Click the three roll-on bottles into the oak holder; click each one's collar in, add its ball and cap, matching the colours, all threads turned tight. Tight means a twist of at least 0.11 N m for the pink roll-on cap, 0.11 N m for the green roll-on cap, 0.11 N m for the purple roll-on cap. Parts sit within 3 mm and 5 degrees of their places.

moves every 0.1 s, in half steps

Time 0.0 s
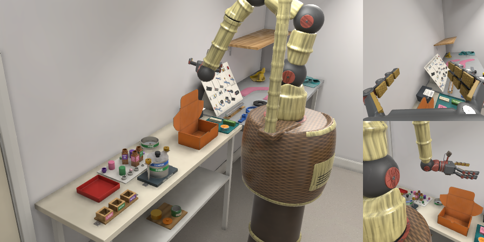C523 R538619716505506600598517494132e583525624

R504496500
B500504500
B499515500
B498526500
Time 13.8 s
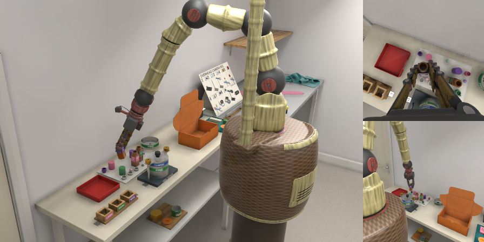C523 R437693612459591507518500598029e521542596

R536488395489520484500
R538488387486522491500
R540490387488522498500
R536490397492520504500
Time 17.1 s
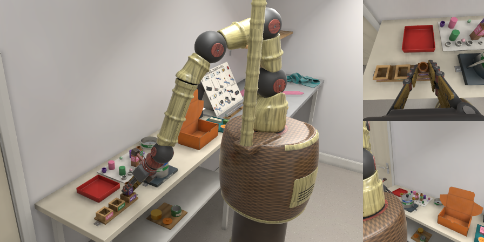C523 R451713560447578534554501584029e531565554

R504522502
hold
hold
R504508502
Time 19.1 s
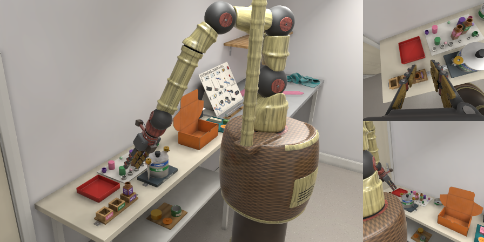C523 R455688573456586528575517564043e539542565

R490456618470566503500
R490472622482570511500
R492484624489572514500
R496500624484574511500
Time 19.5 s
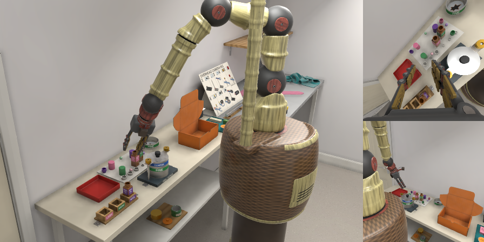C523 R453684598465587534594530519048e537537576

R496512622476570507500
R494522602472558499500
R497526576470546491500
R498524560468538487500
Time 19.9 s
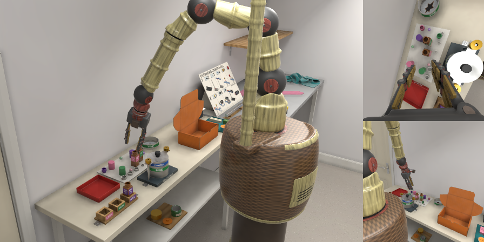C523 R451689617480595526593526476048e526537588

R500526556467534485500
R502528554467532483500
R502528550465532481500
R501534536471526485500
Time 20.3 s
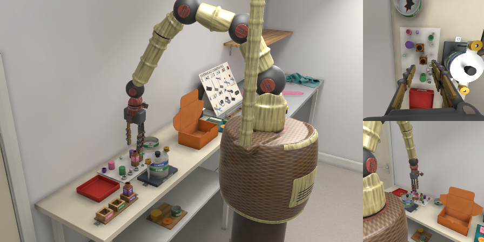C523 R451696628496600505587506451048e513540604

R499540522482516491500
R502532508492508496500
R502512502
hold
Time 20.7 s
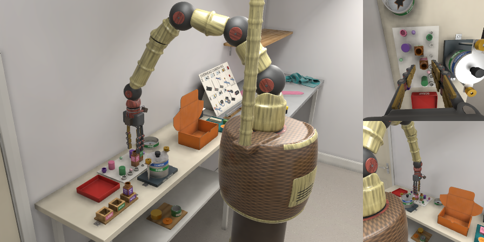C523 R451702630499600499584500446048e509546609

R504494500500500500500
hold
hold
R500524498502498500500
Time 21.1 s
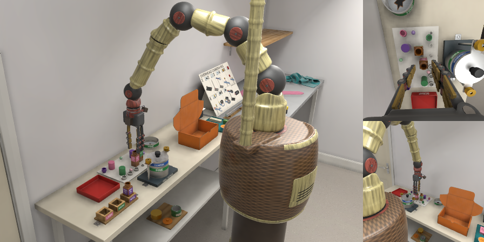C523 R451702630499600499584500446048e509546610

R500546494
R502554494502498498500
R502540498
R504522500
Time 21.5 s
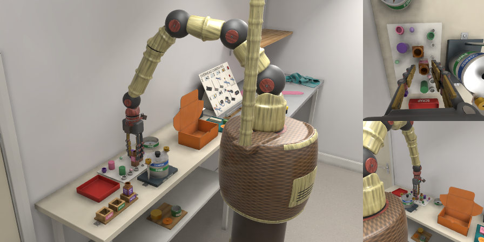C523 R450711630501600500585499447048e505554610

hold
hold
R504496498500500502460
R502496498500500502460
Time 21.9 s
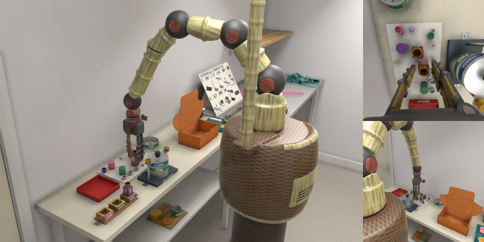C523 R451712629500600500585500447048e505554610

R502496500500500500460
hold
hold
R504496500500500500460
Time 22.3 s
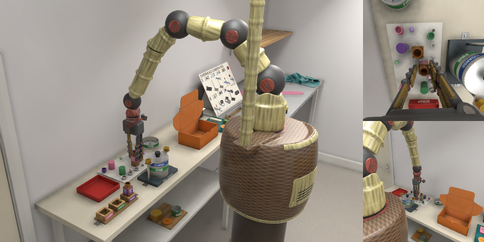C523 R450712630500600500585500447031e505554610

R504496498500500500465
hold
hold
hold
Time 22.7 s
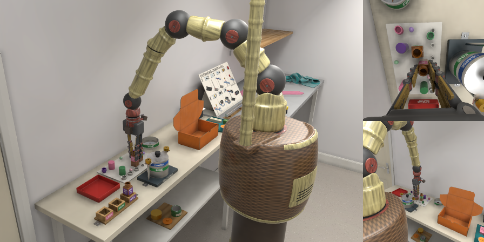C523 R451712629500600500585500447029e505554610

hold
hold
R502468500
R502438496502500502500
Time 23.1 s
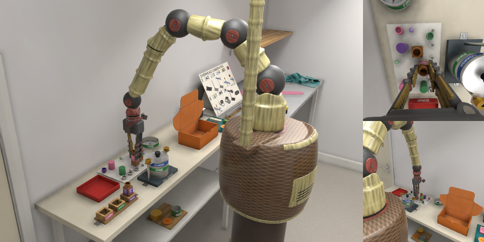C523 R451711629500600500585500447029e505553610

R495408474512500512500
R494406448523498519500
R490432432529500525500
R487468428529500525500
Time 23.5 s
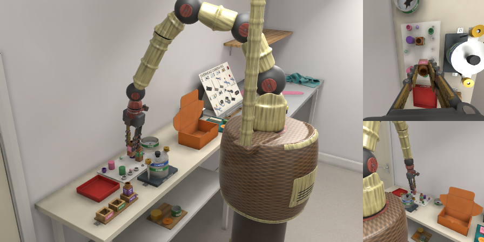C523 R449694619486598516584520449029e514538598

R486492430529500523500
R483492427529500525500
R481490405527500531500
R480488381525498533500
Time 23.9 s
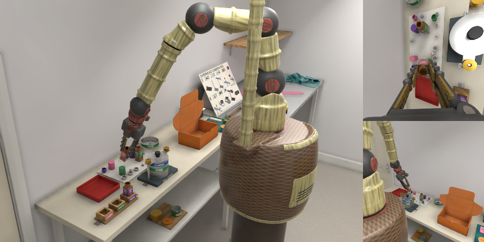C523 R445693605472590533579542455029e524544580

R477486369515498527500
R475488367503498518500
R475492369492496510500
R475492369486496502500
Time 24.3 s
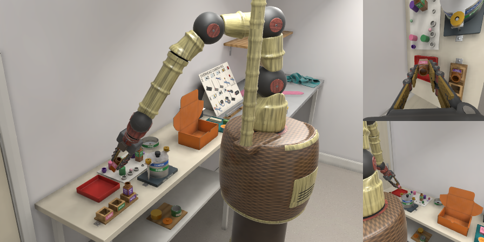C523 R439692574458583537573555459029e530551565

R477490369480498491500
R479488373473498479500
R484492384469500469500
R484492398469500463500
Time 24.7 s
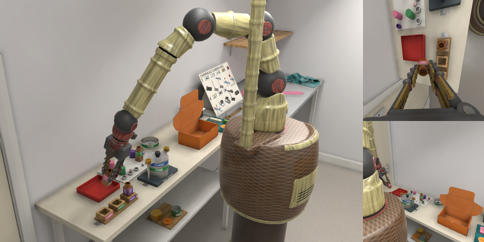C523 R435691552469592524578539452029e521546556

R485502406469500459500
R487524408466500457500
R491546424471500465500
R496556456481498481500
